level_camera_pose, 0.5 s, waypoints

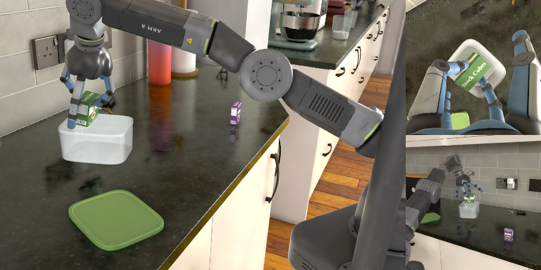R -252 336 981, -15 92 36, 97 21 -12, 30, tips 0 -23 146, 93 0 144, 0 23 146, -93 0 144. Camera 477, 2 39 92, 100 -4 0
R437584495485592536597521488030t500500500i500500500m500500500r500500500

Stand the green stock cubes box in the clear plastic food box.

R436584496484592536597521489016t500507497m500489495
